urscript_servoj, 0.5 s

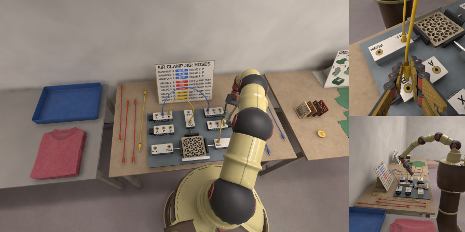R joints 37 68 27 42 3 89 3, 471 -314 118, -55 47 -68, 65 76 0, 15. Torso joints 433. Base. Camera 45 166 1109, 49 -14 -86, -29 -96 0
servoj([0.6448, 1.1817, 0.4797, 0.7326, 0.0468, 1.5586, 0.0436])
rq_move(227)
set_torso([0.433])
set_base([0.000, 0.000, 0.0000])

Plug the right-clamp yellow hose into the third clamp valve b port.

servoj([0.6454, 1.2798, 0.4308, 0.6580, 0.0465, 1.5851, 0.0446])
rq_move(255)
set_base([0.000, 0.000, -0.0003])
